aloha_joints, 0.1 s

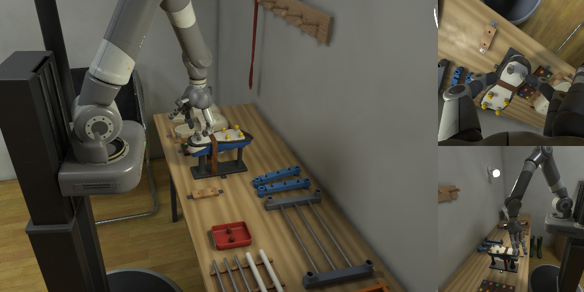R joints -17 23 35 126 -33 43 -73, 341 316 226, 0 0 -100, -64 77 0, 56, tips 0 -39 170, 30 125 157, 0 40 173, -30 124 157. Torso joints 826. Base. Camera 305 -910 937, 8 84 -54, 100 -8 2
[-0.305, 0.403, 0.606, 2.193, -0.578, 0.755, -1.273, 0.37, 0.000, -0.039, 0.170, 0.030, 0.125, 0.157, 0.000, 0.040, 0.173, -0.030, 0.124, 0.157, 0.826, 0.000, 0.000, 0.000]

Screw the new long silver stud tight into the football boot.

[-0.305, 0.402, 0.607, 2.193, -0.578, 0.755, -1.273, 1.00, 0.000, -0.089, 0.176, 0.030, 0.126, 0.156, 0.000, 0.089, 0.178, -0.030, 0.124, 0.157, 0.826, 0.000, 0.000, 0.000]
